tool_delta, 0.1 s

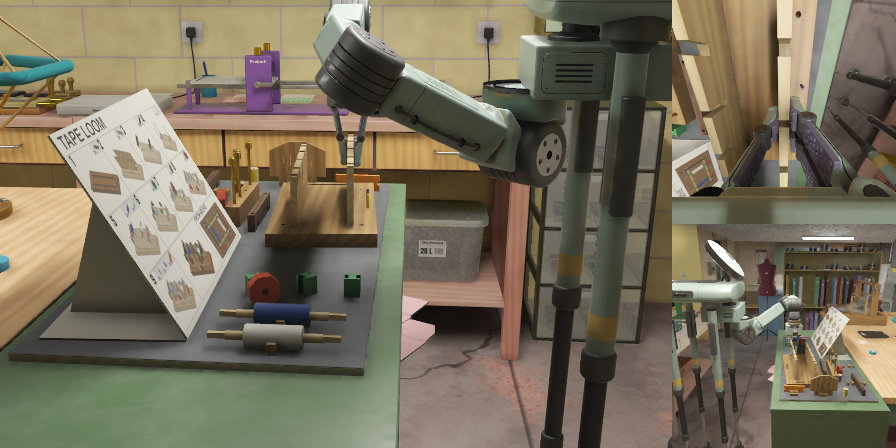R 25 313 1449, 0 100 0, 100 0 -2, 11. Base. Camera 1306, 0 29 96, 100 0 0

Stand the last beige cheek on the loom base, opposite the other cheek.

R500500506500500500489 B500500500
